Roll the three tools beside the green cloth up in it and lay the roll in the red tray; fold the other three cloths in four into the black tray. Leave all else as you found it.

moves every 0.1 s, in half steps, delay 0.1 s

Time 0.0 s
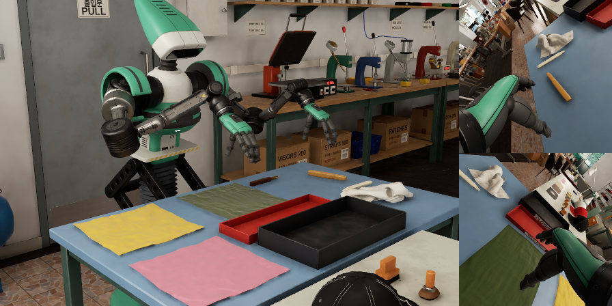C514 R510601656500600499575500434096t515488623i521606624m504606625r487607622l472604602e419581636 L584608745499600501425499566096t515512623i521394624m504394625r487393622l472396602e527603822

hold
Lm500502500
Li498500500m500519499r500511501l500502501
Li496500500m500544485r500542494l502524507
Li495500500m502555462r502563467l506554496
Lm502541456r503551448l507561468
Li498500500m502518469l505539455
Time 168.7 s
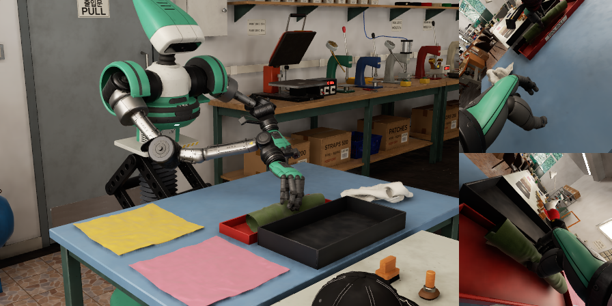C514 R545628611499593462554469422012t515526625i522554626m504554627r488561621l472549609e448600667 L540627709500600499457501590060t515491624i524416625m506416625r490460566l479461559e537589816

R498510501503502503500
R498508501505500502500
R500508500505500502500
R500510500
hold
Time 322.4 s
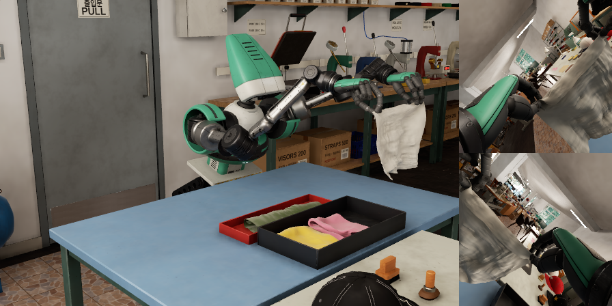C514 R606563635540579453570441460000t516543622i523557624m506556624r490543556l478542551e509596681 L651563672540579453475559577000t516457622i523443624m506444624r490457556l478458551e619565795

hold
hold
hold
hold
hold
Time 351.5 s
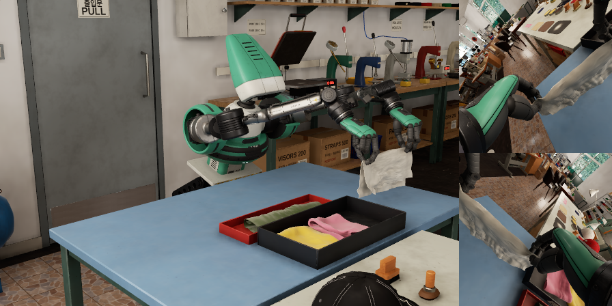C514 R602602639506600492575490435000t516542622i524557624m506557624r490543556l478542551e502580680 L646602676507600493449510585000t516458622i523443625m506444624r490457556l478458551e618574783

hold
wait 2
R497500503 L497500503
R496502506497500499500 L496502506497500499500
R492506508 L492506508
R491508509497500499500 L491508510497500499500
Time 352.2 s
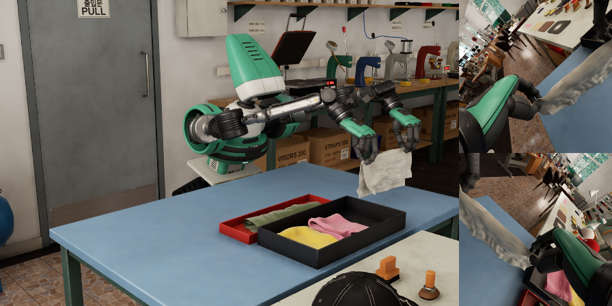C514 R602602640507599491575489435000t516542622i524557624m506557624r490543556l478542551e500580679 L646602677507599492449511585000t516458622i523443625m506444624r490457556l478458551e619574785

R490510511497500497500 L490510513497500497500
R487512515497500497500 L489512514497500497500
R486512517497500497500 L486512517497498497500e511496530
R483512521496500495500 L483512521495500498500
R480514524495500493500e462502488 L480514524494500496500
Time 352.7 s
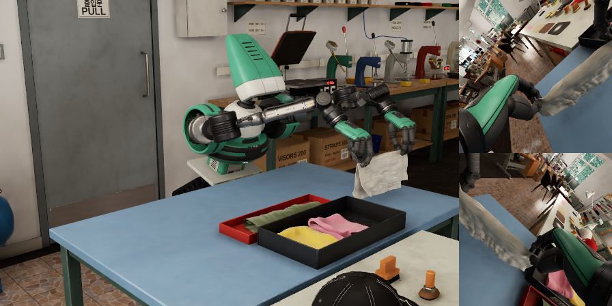C514 R599605643509599488575486436000t516542622i524557624m506557624r490543556l478542551e494582676 L643605680510599489449515585000t516458622i523443625m506444624r490457556l478458551e622574792

R479514527495500493500 L479516527493500494500
R478514525493500494500 L477514528493500494500
R477514528493500494500 L477512528493500494500
R477514528493500494500 L479514527493500494500
R476514526493500494500 L478514525493500494500
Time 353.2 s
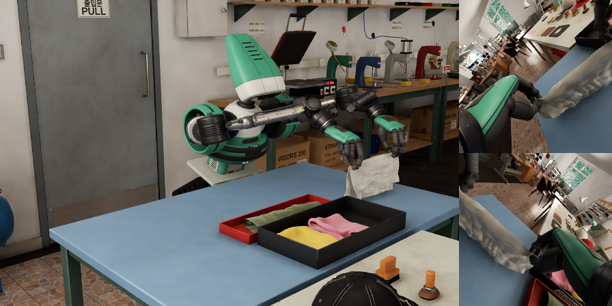C514 R594609650515597482574477437000t516542622i524557624m506557624r490543556l478542551e484584674 L638609687515597482450523583000t516458622i523443625m506444624r490457556l478458551e626576802

R478516525493500494500 L478516525493500494500
R478518525492500492500 L478518525490500493500e506504534
R478520525490500493500 L479520527490500493500
R478518525490500493500 L479518527492500492500
R480520524490500493500 L479520527492500492500
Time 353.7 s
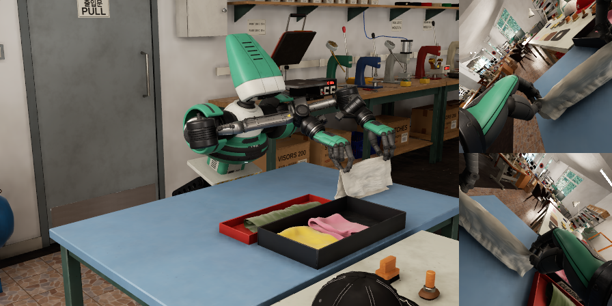C514 R588614656521595475572468439000t516542622i524557624m506557624r490543556l478542551e476587673 L632613693521594475452532581000t516458622i523443625m506444624r490457556l478458551e627578810

R480520524492500492500 L480522524492500492500
R480522524492500492500e476508500 L480522524490500493500
R480520524490500493500 L480522524490500493500
R480520524490500491500 L480522524492500492500
R479524522490500491500 L482522523492500492500
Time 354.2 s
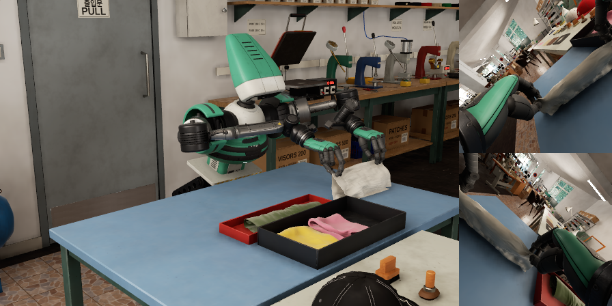C514 R584619662527591467570458442000t516542622i524557624m506557624r490543556l478542551e469590672 L627619699527591467454542578000t516458622i523443625m506444624r490457556l478458551e629582817

R481524521492500492500 L482524523490500491500
R482522523492500492500 L482526523490500491500
R482524523490500493500 L482524523491500491500
R481524521490500491500 L483524521492500492500
R484524518490500493500 L485524520492500492500e501512513
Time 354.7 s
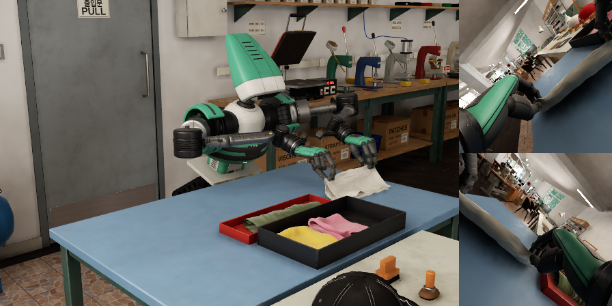C514 R579625667533585460566449446000t516542622i524557624m506557624r490543556l478542551e465595672 L623625704534585460458552574000t516458622i523443625m506444624r490457556l478458551e630588822

R486522517492500492500 L486522517491500495500
R487520515493500494500e492508501 L487518515493500494500
R489516514494500496500 L489516514494500496500
R490512513496500495500 L490514513496500495500
R491514510497500497500 L491514510497500497500
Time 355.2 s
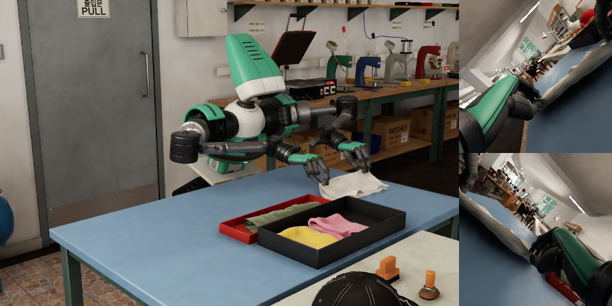C514 R576630671538581454563442449000t516542622i524557624m506557624r490543556l478542551e463598673 L620630708538580454461559571000t516458622i523443625m506444624r490457556l478458551e630591824

R494510507497500497500 L494510507497500497500
R495508504 L495506504
L497504503499500498500
hold
hold
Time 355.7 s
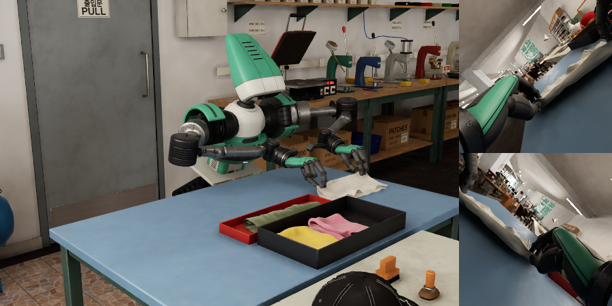C514 R575632672539579453562439450000t516542622i524557624m506557624r490543556l478542551e462599673 L618632709539579453462561570000t516458622i523443625m506444624r490457556l478458551e630592824

hold
R500498500t501507498i499496499m500496499r500499501 L500498500t500492497m500503498r499501501l500501501
R500496500t499500500i499499500m500499500r500498503l500500502 L500496500t500499500i500502500m500499500r500502504l501502502
R498494501t499491502i500504500m500504501r500499505l501497505 L498494501t499509501i500496500m500494501r500502507l500501505
Rt499490502i500504500r500499506l501497507 L499494503501500502500t499509502i500496501m500495502r500502508l501501505
R496494502501500502500t500487502i500508501m500508501 L499494503t499514502i500491501m500491502
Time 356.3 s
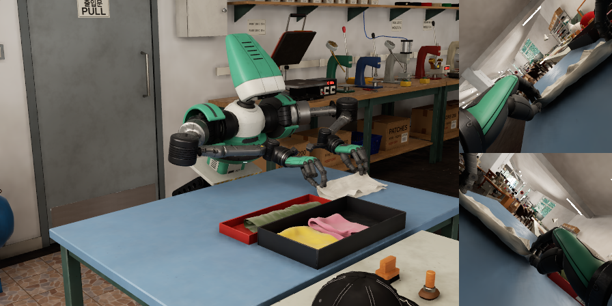C514 R574631672539579453562440450009t515536624i524560625m506560625r490542561l479539556e462599673 L618631710539579453462560570009t515464623i523440625m506440625r490459562l478460555e630592824

R496494502t500494501i500504501m500503501l500500504 L500494504t500506501i500496501m500497501r500501503l500500502
R495492502503500501500t500494500i500506500m500505500r500500502 L498492505503500501500t500507500i500494500m500494500r500500502l500500502
R493492505503500501500t500498500i500502500m500502500r500500502 L499492507t500501500i500499500m500499500
R492490506503500501500t500496500i500504500m500504500 L498488510503500501500t500506500i500494500m500494500
R489486505503500503500t500498500i500502500r500500501 L497488512503500503500t500502500i500499500m500499500l500500501
